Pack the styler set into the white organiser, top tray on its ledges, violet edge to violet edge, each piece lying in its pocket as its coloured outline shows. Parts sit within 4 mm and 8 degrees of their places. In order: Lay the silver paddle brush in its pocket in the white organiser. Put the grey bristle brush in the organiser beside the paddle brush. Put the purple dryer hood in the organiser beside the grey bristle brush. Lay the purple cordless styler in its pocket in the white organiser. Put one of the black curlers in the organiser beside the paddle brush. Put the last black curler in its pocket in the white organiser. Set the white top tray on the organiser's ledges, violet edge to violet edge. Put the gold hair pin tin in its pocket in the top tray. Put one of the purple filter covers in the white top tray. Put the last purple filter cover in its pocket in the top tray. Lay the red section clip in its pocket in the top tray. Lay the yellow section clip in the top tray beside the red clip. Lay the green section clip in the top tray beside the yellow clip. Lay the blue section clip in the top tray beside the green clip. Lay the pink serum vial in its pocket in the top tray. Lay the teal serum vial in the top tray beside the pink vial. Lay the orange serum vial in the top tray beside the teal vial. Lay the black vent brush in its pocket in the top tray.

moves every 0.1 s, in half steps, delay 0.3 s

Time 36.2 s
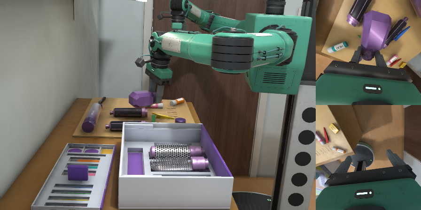C516 R524554692499600500512500599110e574522766 L500585563491598515450482585041e548527472

L552488383499526499500
L552494383499526499500
L552498383499524499500
L552502383499524499500
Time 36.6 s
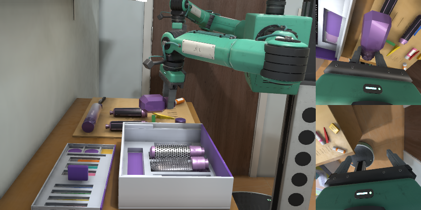C516 R524554691499600500512500599110e574522766 L513581534494598517470482594041e577530458

L543520406499520499500e586510500
L529548441497514500500e551508502
L514560471e520506502
L505556491500502500500
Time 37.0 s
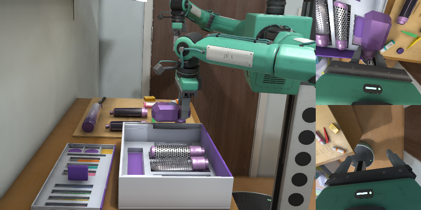C516 R524554691499600500512500599110e574522766 L524582509498598518488482598041e604531454

L503538500
L501514501
hold
hold
